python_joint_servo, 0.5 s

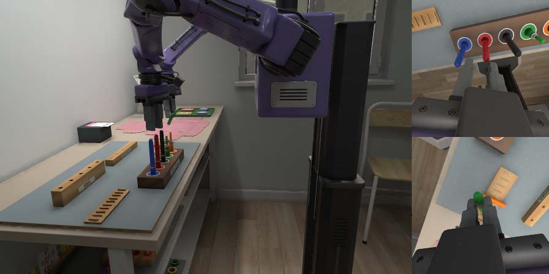R joints 139 37 24 111 -31 -62 -78, 454 -226 958, -10 13 -99, 79 61 0, 12. L joints 118 29 61 112 -48 -81 74, 428 71 984, 0 0 -100, -39 -92 0, 24. Torso joints 777. Base. Camera 158 915 1183, 13 -96 -26, -99 -13 -3
right.servo_j([2.423, 0.647, 0.414, 1.933, -0.533, -1.077, -1.354])
right.gripper.move(0.012)
left.servo_j([2.068, 0.508, 1.063, 1.962, -0.842, -1.412, 1.284])
left.gripper.move(0.024)
torso.move(0.777)
base.move(0.000, 0.000, 0.000)

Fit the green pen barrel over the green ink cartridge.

right.servo_j([2.388, 0.706, 0.483, 1.963, -0.297, -0.975, -1.208])
right.gripper.move(0.000)
